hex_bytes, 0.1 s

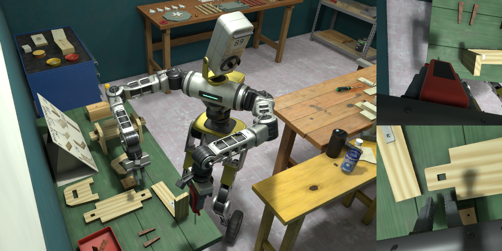R -199 1106 981, 15 95 -27, -86 -1 -51, 20. L 42 933 737, -8 100 -3, -40 0 92, 42. Base. Camera 1988, 1 63 78, 100 -1 0

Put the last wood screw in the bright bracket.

7398477FA81F8027ABD23800800800800800800B60800800800
